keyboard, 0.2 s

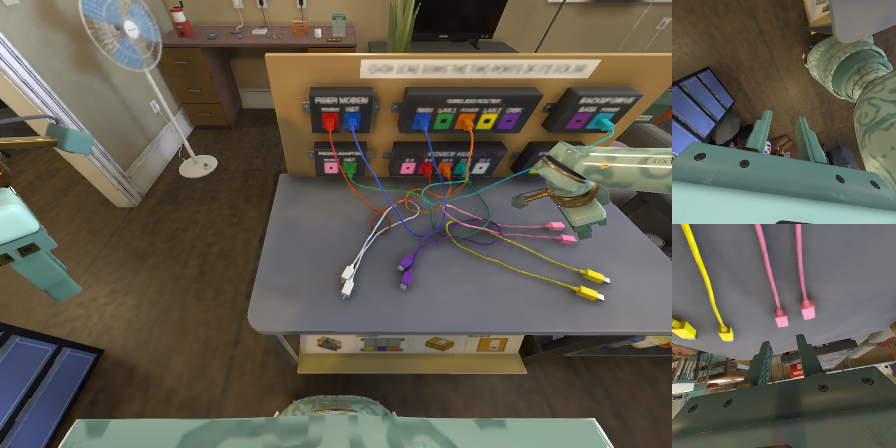R 553 417 327, 66 75 -8, 11 0 99, 34. L -317 243 117, -12 98 -17, 81 0 -58, 34. Base. Head 0 51. Camera 476, 0 78 63, 100 0 0

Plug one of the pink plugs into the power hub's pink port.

R> d2 f6
